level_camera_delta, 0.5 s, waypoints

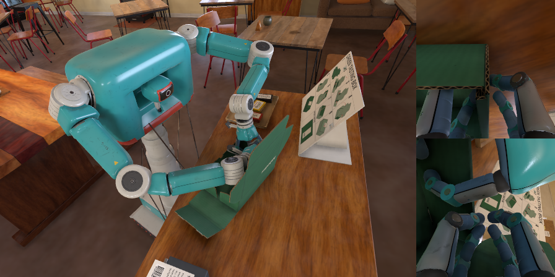R 163 627 619, 63 31 72, 67 -68 -29, 11, tips 0 -11 122, 13 0 123, 0 13 123, -10 0 122. L 112 687 668, 16 98 -15, -4 15 99, 13, tips 0 12 121, 19 0 120, 0 -14 121, -24 0 121. Base. Camera 719, -6 67 74, 100 8 0

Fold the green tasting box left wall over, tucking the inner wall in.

R445474472494500507577t500457501i534500500m500534500r451500499 L504504500500500500506t500504500i503500500m500497500r497500500
